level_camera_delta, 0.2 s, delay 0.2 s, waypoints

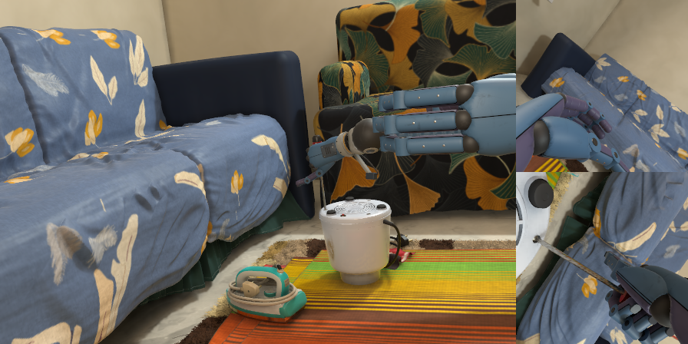R 134 303 1566, -13 34 93, -98 7 -16, 0, tips 60 116 88, 22 36 57, 5 35 51, -12 33 46. L 151 64 555, -48 8 88, 88 6 47, 50, tips 15 -9 144, 23 -74 142, 6 -74 142, -11 -75 137. Camera 638, -2 19 98, 99 12 0

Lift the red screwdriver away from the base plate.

R481494496502466500500i500502500m500504502r500502500 L500500500500500500501t500500500i500500500m500500500
